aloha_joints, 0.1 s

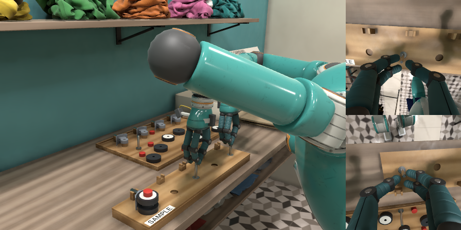R joints 111 55 -66 126 100 -86 16, 365 -42 76, -7 13 -99, 17 98 11, 8, tips 0 -14 145, 12 14 147, -12 8 144. L joints 138 71 -99 130 -76 77 -16, 393 153 85, 3 7 -100, -16 -98 -8, 8, tips 0 13 145, 12 -15 147, -12 -10 145. Torso joints 366. Base. Camera 61 909 468, 45 -84 -30, -88 -48 1
[2.402, 1.235, -1.725, 2.276, -1.330, 1.344, -0.271, 0.06, 0.000, 0.013, 0.145, 0.012, -0.015, 0.147, -0.012, -0.010, 0.145, 1.937, 0.958, -1.156, 2.196, 1.738, -1.502, 0.273, 0.06, 0.000, -0.014, 0.145, 0.012, 0.014, 0.147, -0.012, 0.008, 0.144, 0.366, 0.000, 0.000, 0.000]

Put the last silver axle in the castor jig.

[2.416, 1.163, -1.722, 2.111, -1.285, 1.370, -0.367, 0.15, 0.000, 0.018, 0.145, 0.012, -0.018, 0.147, -0.012, -0.017, 0.147, 1.964, 0.972, -1.132, 2.154, 1.784, -1.529, 0.232, 0.14, 0.000, -0.019, 0.145, 0.012, 0.017, 0.146, -0.012, 0.017, 0.146, 0.365, 0.000, 0.000, 0.000]
